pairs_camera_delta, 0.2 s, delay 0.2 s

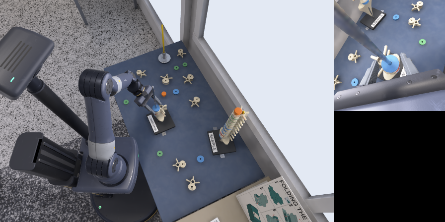R -59 -19 1197, 60 61 51, -50 79 -35, 54. Base. Camera 1287, -3 -42 -91

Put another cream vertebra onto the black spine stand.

position x=-19 y=-11 z=-18 rotation rx=+0.3 ry=-1.2 rz=-1.1 | base forward=+0 left=+0 turn_left=+0.0
